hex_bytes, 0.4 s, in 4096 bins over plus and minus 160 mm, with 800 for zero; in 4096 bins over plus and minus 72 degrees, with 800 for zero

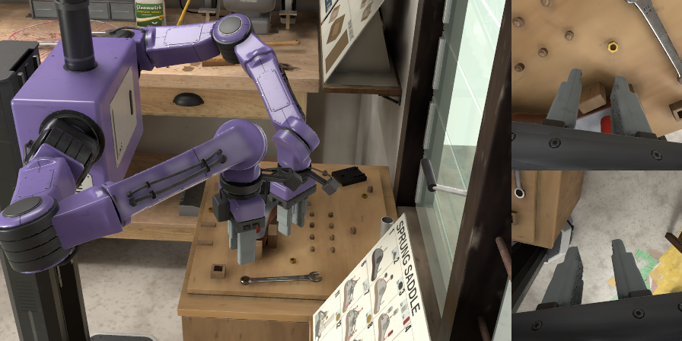R -19 756 954, 0 100 0, 36 0 -93, 34. L 83 898 1220, -1 100 1, -70 0 -71, 34. Base. Camera 1793, 0 53 85, 100 -1 0

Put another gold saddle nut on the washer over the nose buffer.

800800800800800800A4386886886A7FD8007C8A38800800800
